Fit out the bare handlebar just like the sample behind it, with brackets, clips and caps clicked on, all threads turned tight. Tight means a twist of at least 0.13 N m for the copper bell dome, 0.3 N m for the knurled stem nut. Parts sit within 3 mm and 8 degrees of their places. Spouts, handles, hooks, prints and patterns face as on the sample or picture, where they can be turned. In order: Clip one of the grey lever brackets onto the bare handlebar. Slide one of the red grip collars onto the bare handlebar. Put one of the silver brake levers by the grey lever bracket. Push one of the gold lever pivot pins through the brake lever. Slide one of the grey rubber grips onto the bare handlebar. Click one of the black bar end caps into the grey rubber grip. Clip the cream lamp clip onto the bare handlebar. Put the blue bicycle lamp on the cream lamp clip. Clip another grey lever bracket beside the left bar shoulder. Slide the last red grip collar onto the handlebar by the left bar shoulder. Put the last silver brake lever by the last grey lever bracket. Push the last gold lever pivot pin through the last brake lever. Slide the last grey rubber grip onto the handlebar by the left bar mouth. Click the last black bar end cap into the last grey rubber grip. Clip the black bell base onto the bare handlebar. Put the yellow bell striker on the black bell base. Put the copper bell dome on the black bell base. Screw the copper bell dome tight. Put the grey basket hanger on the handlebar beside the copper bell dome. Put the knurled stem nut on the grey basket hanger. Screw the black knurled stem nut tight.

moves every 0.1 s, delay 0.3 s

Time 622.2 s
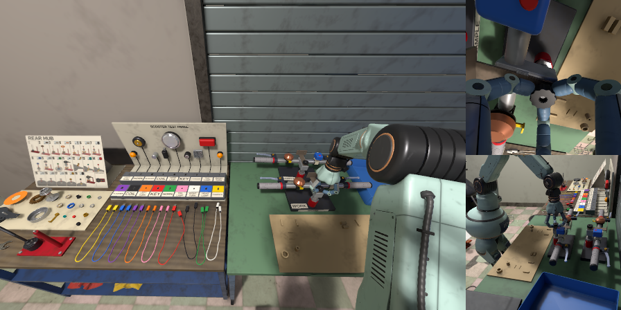C539 R601651370500600500481500402024t500479631i517511632m484510632e572543302

Rt500494501i505503499m494504499
Rt500497500i505502499m494503499
Rt500499500i503501500m496502500
hold
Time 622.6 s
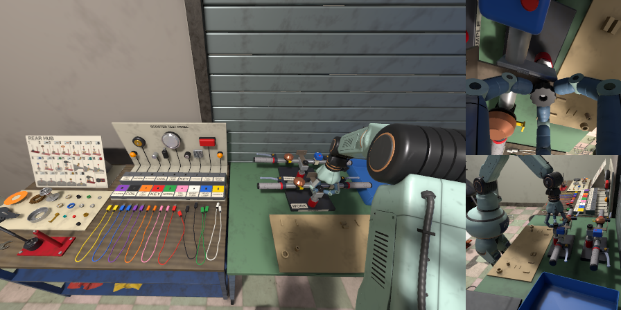C539 R601651371500600500481500402030t500475632i520512633m481511633e572542302

hold
R500500500500497500500
R500500500500479500500
R500500500500459500500
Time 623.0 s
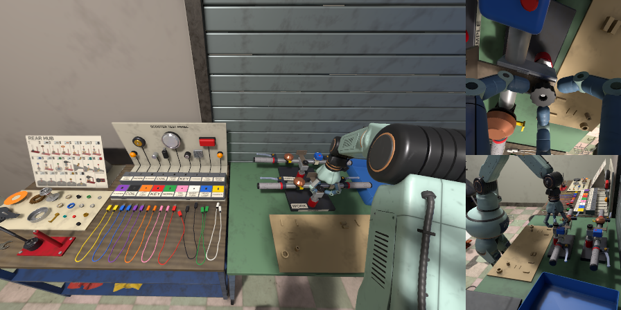C539 R601651370500600500481500402039t500472632i524514632m476514632e572542302

R500500500500450500500
R500500500500449500500
R501500500500447501500
R501500500500448501500
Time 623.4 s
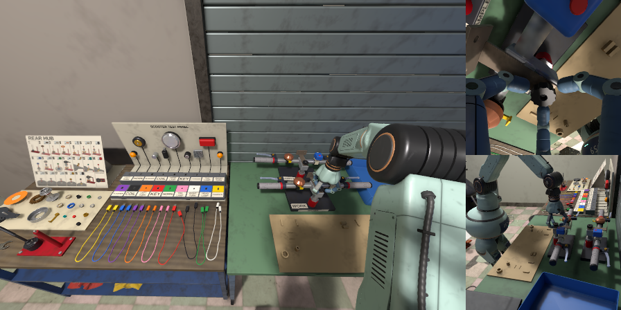C539 R601651370500600500521500402039t500472632i524514632m476514632e572542302

R500500501500448500500
R500500501500448500500
R500500500500448501500
R500500500500448501500
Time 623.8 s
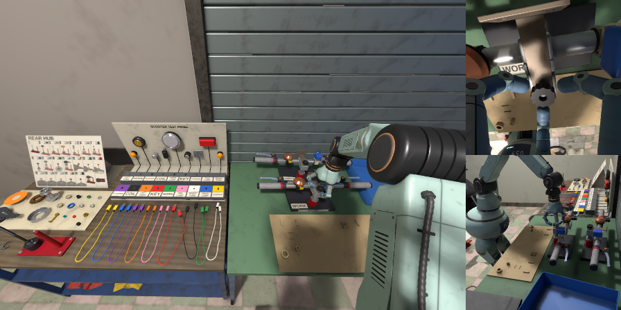C539 R601651371500600500584500446039t500472632i524514632m476514632e572542302

R500500500500448500500
R500500500500448500500
R500500500500448501500
R500500501500448501500
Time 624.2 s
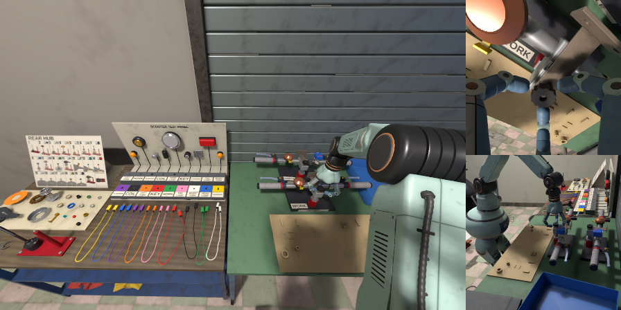C539 R601651371500600500598500521039t500472632i524514632m476514632e572542303

R500500501500449500500
R499500500500448500500
R499500500500447501500
R500500500500449501500
